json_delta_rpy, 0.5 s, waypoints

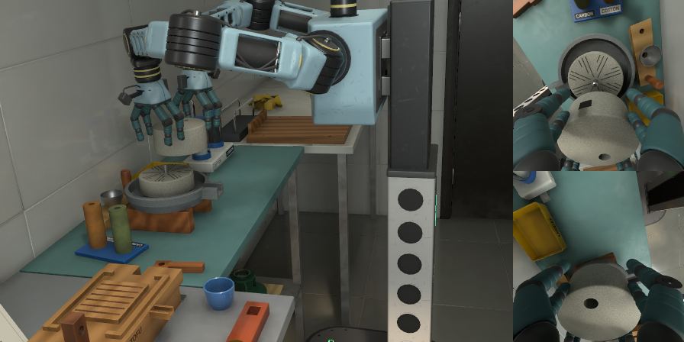R 417 88 1013, 2 5 -100, -95 32 0, 76, tips 19 -46 131, 19 46 131, -19 51 131, -19 -50 131. L 459 215 1014, -2 -7 -100, 95 -32 0, 76, tips 19 46 131, 19 -46 131, -19 -50 131, -19 51 131. Base. Camera -179 1368 1367, 31 -89 -33, -95 -31 -7

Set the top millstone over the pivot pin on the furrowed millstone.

{"right": {"position": {"x": 18.1, "y": 73.9, "z": -0.2}, "rotation": {"roll": 1.8, "pitch": -0.7, "yaw": 0.5}, "index": {"index_x": 0.0, "index_y": 0.4, "index_z": 0.0}, "middle": {"middle_x": 0.0, "middle_y": -37.5, "middle_z": -5.0}, "ring": {"ring_x": 0.0, "ring_y": 36.6, "ring_z": -5.0}}, "left": {"position": {"x": 12.3, "y": 59.0, "z": -1.5}, "rotation": {"roll": -0.5, "pitch": 0.1, "yaw": -0.1}, "thumb": {"thumb_x": 0.0, "thumb_y": 0.2, "thumb_z": 0.0}, "index": {"index_x": 0.0, "index_y": -0.3, "index_z": 0.0}, "middle": {"middle_x": 0.0, "middle_y": 38.5, "middle_z": -5.0}, "ring": {"ring_x": 0.0, "ring_y": -39.5, "ring_z": -5.0}}, "base": {"forward": -0.1, "left": 0.1, "turn_left": 0.0}}
